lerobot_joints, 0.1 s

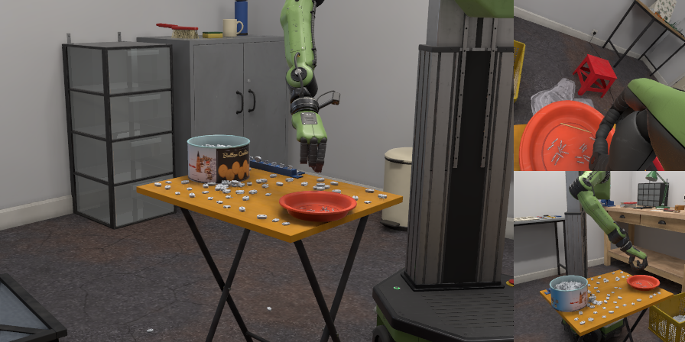R joints -49 72 88 2 72, 304 -514 86, 7 0 -100, 100 -1 7, 0, tips 17 40 106, 19 52 108, 6 44 67, -10 41 59. Torso joints 663. Base. Camera 1710 -790 444, -97 10 -24, 10 99 1
{"j1.pos": -48.9, "j2.pos": 71.7, "j3.pos": 88.3, "j4.pos": 1.5, "j5.pos": 72.4, "grip.pos": 0, "thumb_x.pos": 17.3, "thumb_y.pos": 39.6, "thumb_z.pos": 106.1, "index_x.pos": 19.2, "index_y.pos": 51.6, "index_z.pos": 107.9, "middle_x.pos": 6.4, "middle_y.pos": 43.7, "middle_z.pos": 66.6, "ring_x.pos": -9.8, "ring_y.pos": 41.4, "ring_z.pos": 59.2, "t1.pos": 663.3, "forward.pos": 0.0, "left.pos": 0.0, "turn_left.pos": 0.0}

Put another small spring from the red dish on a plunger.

{"j1.pos": -48.8, "j2.pos": 71.6, "j3.pos": 88.2, "j4.pos": 1.5, "j5.pos": 72.2, "grip.pos": 0, "thumb_x.pos": 17.4, "thumb_y.pos": 42.3, "thumb_z.pos": 104.8, "index_x.pos": 19.6, "index_y.pos": 49.4, "index_z.pos": 106.6, "middle_x.pos": 6.3, "middle_y.pos": 43.7, "middle_z.pos": 67.4, "ring_x.pos": -9.8, "ring_y.pos": 41.4, "ring_z.pos": 59.1, "t1.pos": 667.1, "forward.pos": 0.0, "left.pos": 0.0, "turn_left.pos": 0.0}
